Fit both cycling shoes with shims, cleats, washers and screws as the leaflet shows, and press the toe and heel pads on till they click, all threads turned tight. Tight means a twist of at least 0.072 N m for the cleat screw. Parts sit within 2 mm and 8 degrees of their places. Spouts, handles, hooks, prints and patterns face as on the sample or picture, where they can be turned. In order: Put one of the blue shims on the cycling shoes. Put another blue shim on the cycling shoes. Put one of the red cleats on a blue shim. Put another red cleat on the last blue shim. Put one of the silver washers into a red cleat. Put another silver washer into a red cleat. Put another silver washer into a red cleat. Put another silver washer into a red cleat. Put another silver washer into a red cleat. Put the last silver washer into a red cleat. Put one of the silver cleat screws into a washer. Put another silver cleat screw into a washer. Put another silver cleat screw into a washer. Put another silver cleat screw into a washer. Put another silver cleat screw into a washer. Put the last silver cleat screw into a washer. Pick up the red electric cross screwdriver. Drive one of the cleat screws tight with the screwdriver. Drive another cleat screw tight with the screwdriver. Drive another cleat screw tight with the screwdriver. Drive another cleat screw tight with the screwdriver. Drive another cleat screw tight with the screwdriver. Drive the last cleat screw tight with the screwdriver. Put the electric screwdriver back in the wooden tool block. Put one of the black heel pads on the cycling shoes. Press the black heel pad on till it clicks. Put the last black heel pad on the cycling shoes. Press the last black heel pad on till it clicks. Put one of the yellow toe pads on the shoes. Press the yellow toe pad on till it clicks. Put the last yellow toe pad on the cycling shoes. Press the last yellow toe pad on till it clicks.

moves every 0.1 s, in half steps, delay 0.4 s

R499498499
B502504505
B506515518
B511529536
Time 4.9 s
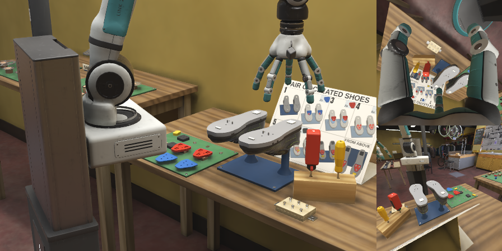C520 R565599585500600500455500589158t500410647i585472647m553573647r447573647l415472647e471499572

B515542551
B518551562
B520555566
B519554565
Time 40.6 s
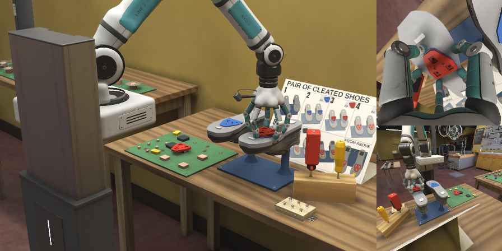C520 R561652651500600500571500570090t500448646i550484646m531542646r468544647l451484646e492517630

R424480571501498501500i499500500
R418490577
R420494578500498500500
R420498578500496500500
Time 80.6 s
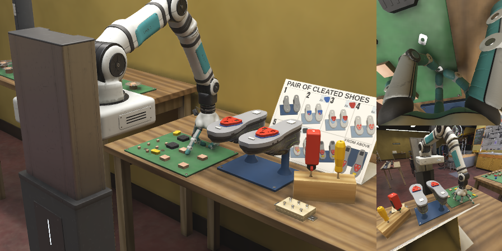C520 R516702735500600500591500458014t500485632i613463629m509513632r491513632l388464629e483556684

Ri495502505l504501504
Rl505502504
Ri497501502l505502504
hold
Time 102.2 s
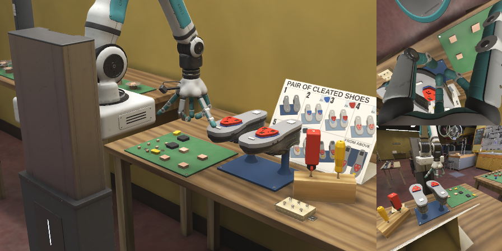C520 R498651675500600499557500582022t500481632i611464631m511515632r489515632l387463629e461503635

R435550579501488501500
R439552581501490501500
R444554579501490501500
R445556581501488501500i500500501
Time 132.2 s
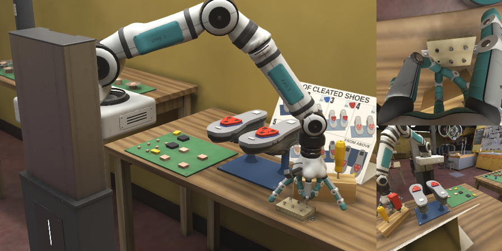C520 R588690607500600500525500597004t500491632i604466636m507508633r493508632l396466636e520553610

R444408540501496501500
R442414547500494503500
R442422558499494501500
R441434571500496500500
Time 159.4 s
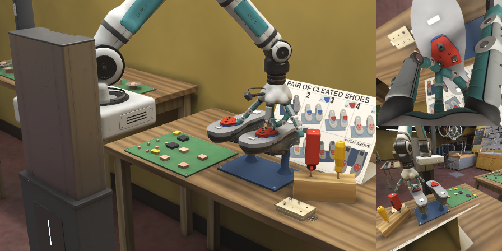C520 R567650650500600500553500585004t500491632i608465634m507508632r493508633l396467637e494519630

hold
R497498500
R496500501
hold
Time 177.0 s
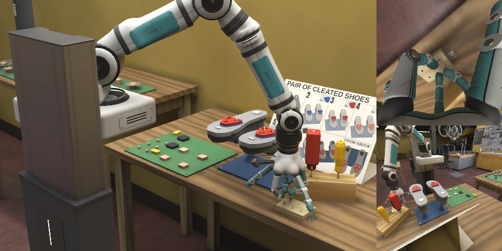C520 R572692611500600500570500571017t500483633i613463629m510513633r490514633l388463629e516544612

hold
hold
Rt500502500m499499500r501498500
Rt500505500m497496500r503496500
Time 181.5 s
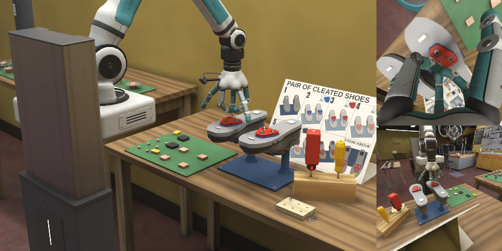C520 R534646680500600499573501569004t500491632i604466637m507507632r494508633l396466636e476510640

hold
hold
hold
hold
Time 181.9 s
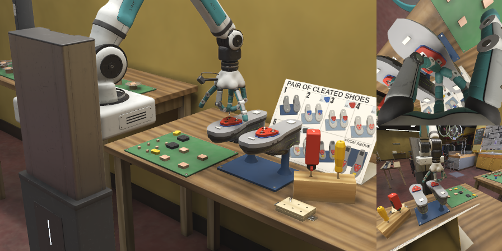C520 R533647684500600499573500569004t500491632i604466637m507507632r494508633l396466636e476511642

hold
R500500494
hold
R500498497
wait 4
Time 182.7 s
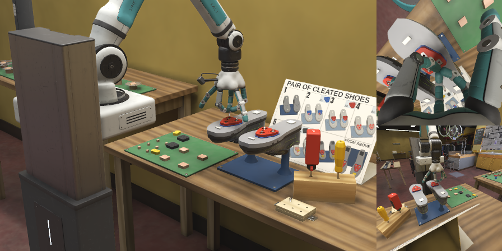C520 R533647684500600500573500569004t500491632i604466637m507507632r494508633l396466636e477511642

hold
R499506499
R500512500
R501514499
R500512497
R499510496
R499510499
hold
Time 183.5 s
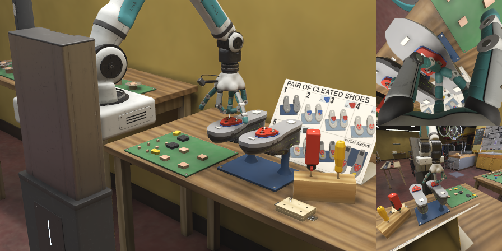C520 R533649684500600500573500569004t500491632i604466637m507507632r494508633l396466636e477512643

hold
hold
hold
R499498496
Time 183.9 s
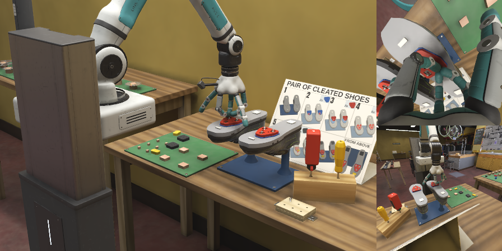C520 R533652684500600500573500569004t500491632i604466637m507507632r494508633l396466636e479513644

R499498493
hold
Rr501499499
Rm499500500
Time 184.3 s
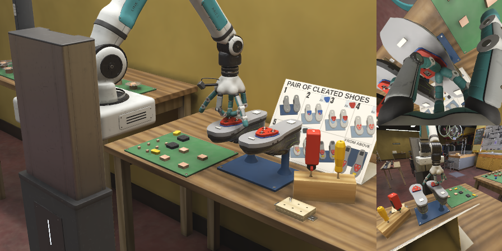C520 R533652684500600500573500569004t500491632i604466637m507507632r494508633l396466636e479513644

Rt500499500m500501500r500501500
Rm501501500r500501500
Rt500498500i501500500m501502500r499502500l499500500
Rt500495500i505498496m502504500r498503500l495498497
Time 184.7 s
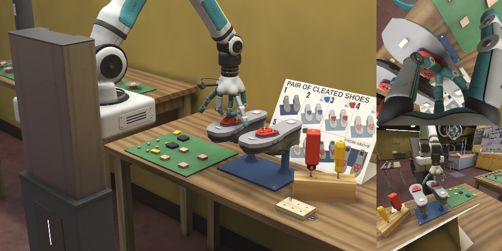C520 R533652683500600500573500569004t500491632i604466637m507507633r493508633l396466636e479513643

Ri506498495l494498495
Ri506498495m501503500l494498495
Rt500499501i505498496l496499496
Rl497499497
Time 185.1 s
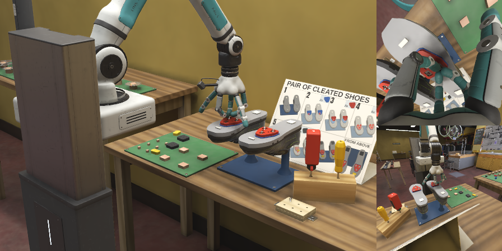C520 R533652683500600500573500569008t500488632i605466636m508509633r492510633l394466635e479513643

hold
Ri501500499
hold
R499496499t500498500m500501500r499501500
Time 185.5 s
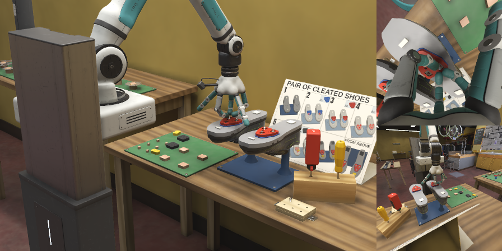C520 R533652683500600500573500569013t500485632i612464630m509512633r491512633l389464631e479513643

R499488499m501502500r499502500
R501478493l499500500
R510474467
R518476436501498501500
R527484411501496501500
R532490397500494500500
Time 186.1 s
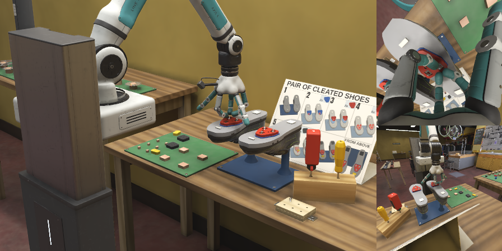C520 R533650683500600500573500569016t500484633i611464631m509513633r490513633l388464629e478512643

R534494390500494500500
R534496390500494500500
R534498392499492499500
R534502392499492499500
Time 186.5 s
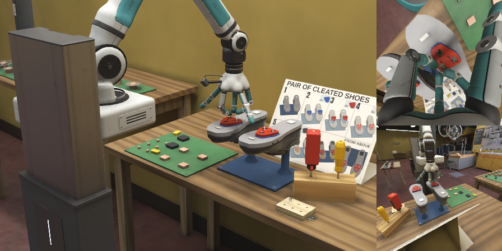C520 R537646672500600500572500570018t500483633i611464631m510514633r490514633l387464629e477509636

R538508394499492499500
R542514395499494499500
R549526402499494499500
R553538412497492500500
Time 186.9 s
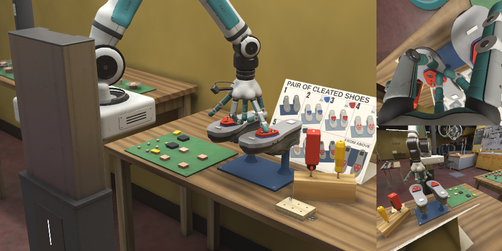C520 R544646649500600501568500573018t500483633i611464631m510514633r490514633l387464629e479508627

R559556432497492500500
R564570453499494499500
R565584477499494499500
R561590493499492499500
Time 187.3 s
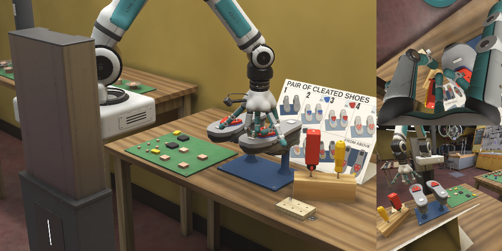C520 R553649627500600501564499577018t500483633i611464631m510514633r490514633l387464629e485511619

R554596503
R545594506501496499500
R531578506501496499500
R517558503
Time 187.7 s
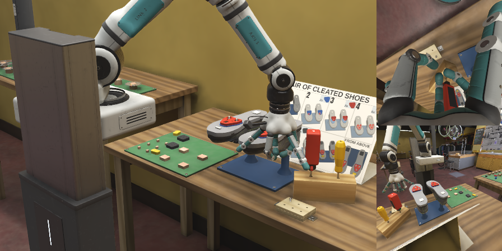C520 R568666616499600500559500581018t500483633i611464631m510514633r490514633l387464629e505528615

R506534503
R499516501
R499504501
hold
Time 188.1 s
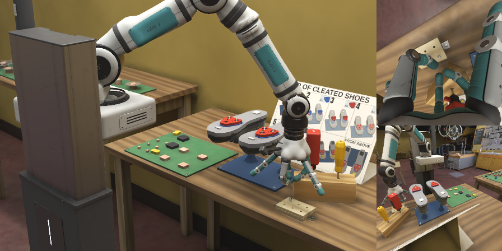C520 R577683616499600501557500582018t500483633i611464631m510514633r490514633l387464629e514540615

hold
hold
hold
hold
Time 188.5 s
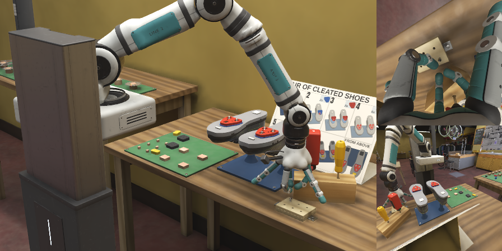C520 R578689616500600501556500583018t500483633i611464631m510514633r490514633l387464629e517544615

R496496501
hold
hold
hold
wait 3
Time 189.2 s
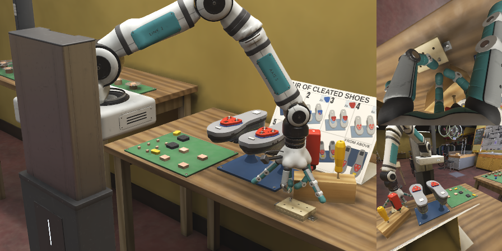C520 R578688616500600501556500583018t500483633i611464631m510514633r490514633l387464629e516544615

R497508500
R496520501
R499530501
R499534501499500499500
R497528500
R497518500
R499508499
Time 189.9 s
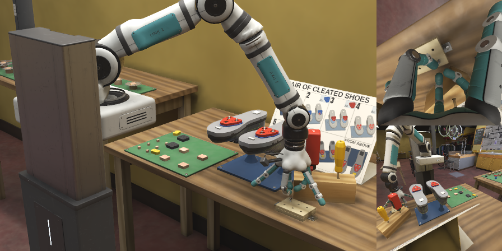C520 R578692617500600500556500583018t500483633i611464631m510514633r490514633l387464629e518547615

hold
hold
Rt500502500m499499500r501498500
Rt500505500m497496500r503496500
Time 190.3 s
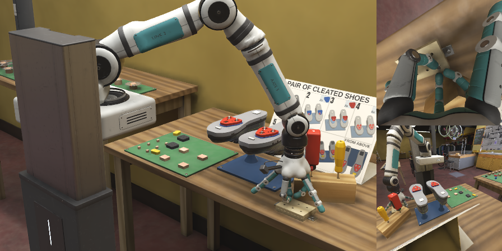C520 R578697617500600500556500583018t500483633i611464631m510514633r490514633l387464629e519551615

Rt500505500r503496500
Rt500505500m497496500r503496500
Rt500505500m497496500r504495500
Rt500505500m497496500
Rt500501499m499499499r501499499
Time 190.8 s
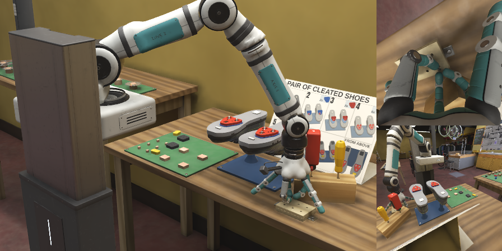C520 R578697617500600500556500583012t500486633i611464631m509512633r491511633l387464629e519551615

Rt500502497i500500499m498498497r502498497l502500502
Ri499500501l504501503
Rt500502499i498501502l504501504
Rm498499499r502499499l504501503
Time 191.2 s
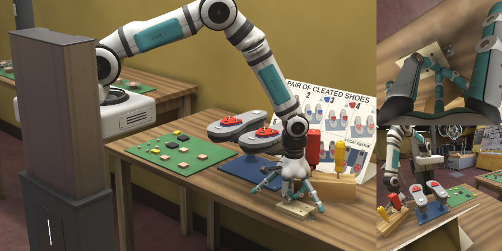C520 R578697617500600500556500583004t500491634i611464631m507509634r494508634l387464629e519551615

Ri499500501l505502504
Rt500501499r502499499l503501503
R497498500l503501503
R497494500
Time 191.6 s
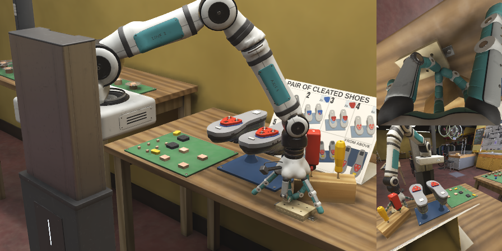C520 R578697617500600500556500583004t500491633i609465633m507508632r493507633l391465633e519551615

R499488499l499500499
R499480499l498499498
R499470499
R492444497t500502499
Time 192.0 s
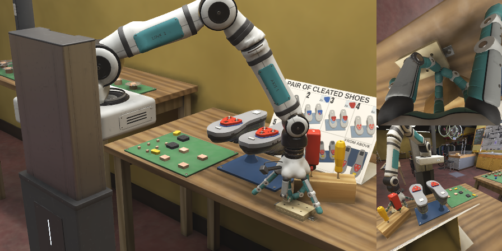C520 R578697617500600500556500583004t500491633i608465633m507508633r493507633l394466636e519550615

R482418496
R469400494
R456396493500498500500
R449398492
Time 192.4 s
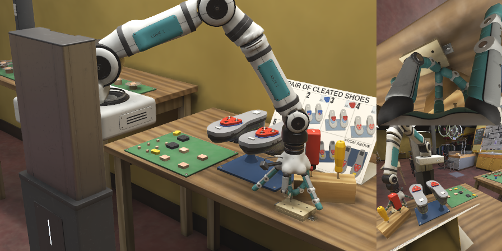C520 R578692616500600500556500583004t500491632i608465633m507508633r494507633l396466637e518548615

R445402493501498501500m498498499
R441406506500496503500
R438412523
R436426547
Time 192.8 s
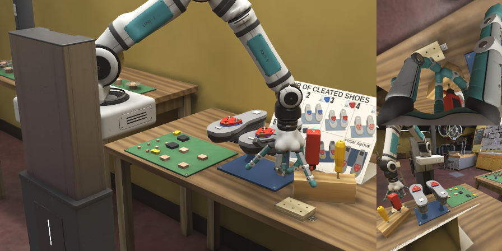C520 R570672615501600500556500583004t500491633i608465634m507509633r493507633l396466637e508531615

R437442567500498500500
R439460584
R445474592501498501500
R451484598501496501500
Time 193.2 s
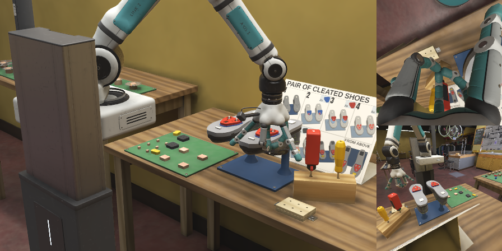C520 R558652618500600500554500584004t500491633i608465634m507508633r493507633l396466637e492515615

R454492601
R456498603501498501500
R458502602501498501500
R459504601
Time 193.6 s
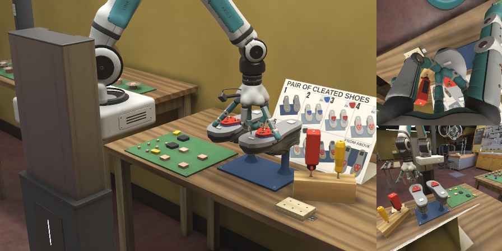C520 R546645636501600500553500585004t500491633i608465634m507508633r493507633l396466637e479507621

R459504595501498501500
R466508576
R478510554
R487508530
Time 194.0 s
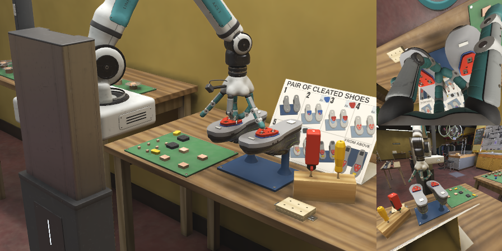C520 R536645661500600499551500586004t500491633i608465634m507508633r493507633l396466637e474506631

R494506511
hold
hold
hold
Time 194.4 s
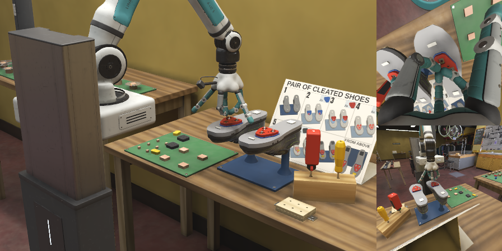C520 R530647674500600499551501586004t500491633i608465634m507508633r493507633l396466637e474508637

hold
hold
R501500496
hold
hold
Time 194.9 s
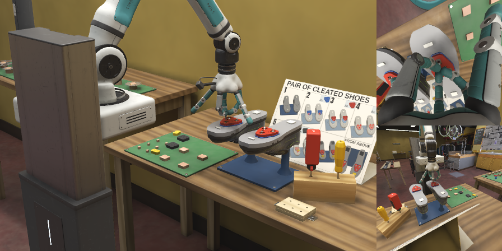C520 R530647674500600500551500586004t500491633i608465634m507508633r493507633l396466637e474508637

hold
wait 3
R499504499
R499510499
R499512499
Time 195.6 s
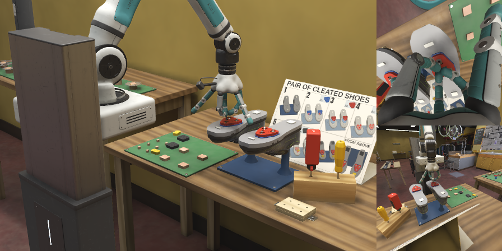C520 R530647674500600500551500586004t500491633i608465634m507508633r493507633l396466637e474508637

R500512497
R500510497
R500510497
hold
hold
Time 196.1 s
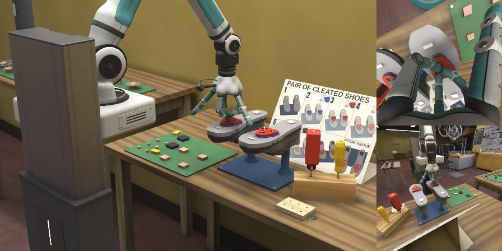C520 R530649674500600500551500586004t500491633i608465634m507508633r493507633l396466637e475509638

hold
R499498496
hold
hold
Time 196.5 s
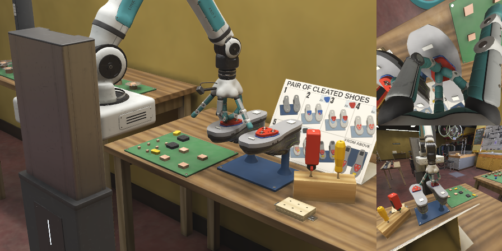C520 R530652674500600500551500586004t500491633i608465634m507508633r493507633l396466637e477510639

Rt500501499m499499499l497499498
Rr501500500l499500499
Rt500499500m500501500r500501500l501500500
Rm500501500r499501500l501500501
Rt500498500m501501500
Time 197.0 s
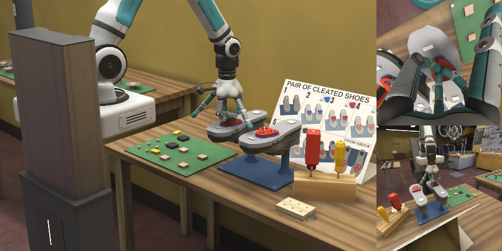C520 R530651674500600500551500586004t500491633i608465634m507508633r493507633l396466637e476510639

Rt500495500i502499498m502504499r498504499l496499497
Rt500495500i503499497m502503499l494498495
Rt500496500i504499496l494498494
Rm500501500l495499495
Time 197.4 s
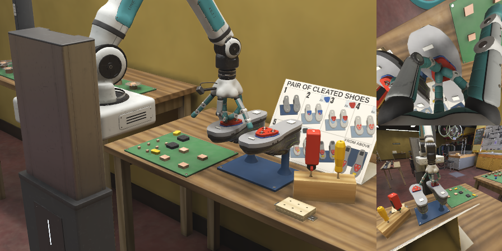C520 R530651674500600500551500586006t500490633i608465634m508509634r492508633l395466636e476510639

hold
Ri503499498l497499498
Rl498499498
Ri504499496l496499496
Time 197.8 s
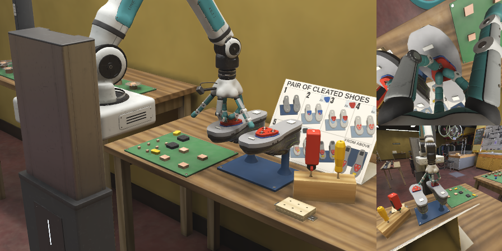C520 R530651674500600500551500586013t500486632i609464633m509512633r491512632l391464632e477510639

Rl497499497
hold
R499496499
R497484497
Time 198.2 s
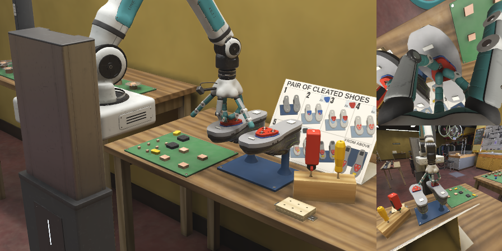C520 R530651674500600500551500586014t500485632i610464631m509512633r491512633l390464632e477510639

R499470496
R500462497
R501462499
R499476499
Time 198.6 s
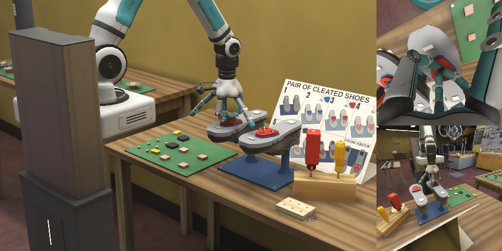C520 R530651674500600500551500586014t500485632i613463629m509512633r491512633l388463629e476510639

hold
hold
hold
hold
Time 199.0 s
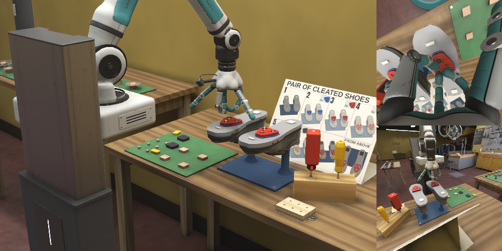C520 R530643674500600500551500586014t500485632i613463629m509512633r491512633l387463629e472507636

Rt500491507i496501504m505507507r495507507l503501503
Rt500468517i488504510m519526517r481526517l512504510
Rt500444517i478507515m532544517r468544517l521507515
Rt500438506i477508514m537551507r463551507l523508514
Rt500455497i483505509m528538498r473539498l517505509
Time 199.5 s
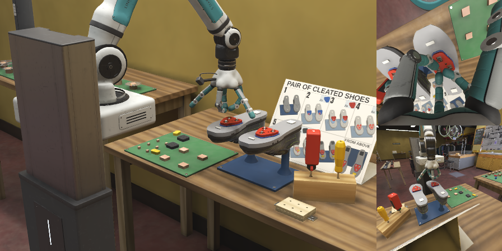C520 R530644674500600500551500586014t500485632i613463629m509512633r491512633l387463629e472507636

Rl509503504
Rr494508497
hold
hold
